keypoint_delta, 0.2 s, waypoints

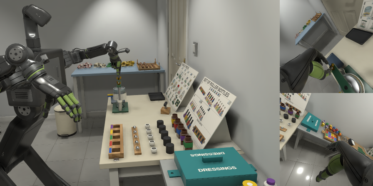R -259 284 756, -1 100 0, 98 1 -19, 96, tips 15 -12 123, 21 106 124, 4 106 125, -13 107 122, -28 104 102. L -163 357 1766, -1 100 -1, -13 -1 -99, 8, tips 15 -30 124, 15 -62 125, 6 -44 74, -10 -40 66, -21 -39 60. Base. Camera 597, -1 28 96, 100 3 0

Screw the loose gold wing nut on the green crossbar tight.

R499500500501501500501499500t500500500 L502510500496500496504500503t500500500i500500500m500500499r500500500l501501499 B500499500
